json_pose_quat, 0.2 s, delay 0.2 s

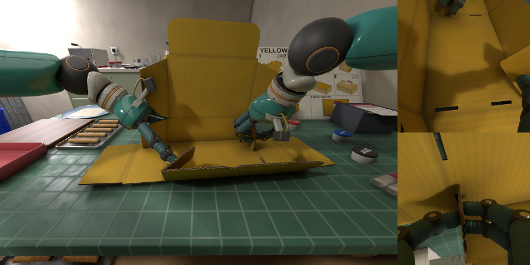R 551 -136 28, 48 13 -87, -4 99 13, 0, tips 0 -11 127, 12 4 130, -12 5 129. L 507 48 46, -1 -79 -61, -100 0 1, 126, tips 0 77 144, 12 -84 140, -12 -76 145. Base. Head 0 26. Camera 193 0 217, 90 0 -43, 0 -100 0
{"right": {"position": [0.551, -0.136, 0.028], "rotation": [0.250, -0.002, 0.966, 0.069], "gripper": 0.000, "thumb": [0.000, -0.011, 0.127], "index": [0.012, 0.004, 0.130], "middle": [-0.012, 0.005, 0.129]}, "left": {"position": [0.507, 0.048, 0.046], "rotation": [0.317, 0.636, -0.632, 0.309], "gripper": 0.126, "thumb": [0.000, 0.077, 0.144], "index": [0.012, -0.084, 0.140], "middle": [-0.012, -0.076, 0.145]}, "base": [0.000, 0.000, 0.000], "head": [0.000, 0.449]}

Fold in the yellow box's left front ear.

{"right": {"position": [0.550, -0.135, 0.014], "rotation": [0.243, 0.001, 0.968, 0.071], "thumb": [0.000, 0.007, 0.116], "index": [0.012, -0.010, 0.121], "middle": [-0.012, -0.010, 0.121]}, "left": {"position": [0.509, 0.106, 0.044], "rotation": [0.311, 0.636, -0.638, 0.303], "thumb": [0.000, 0.099, 0.129], "index": [0.012, -0.099, 0.131], "middle": [-0.012, -0.098, 0.131]}, "head": [0.002, 0.448]}
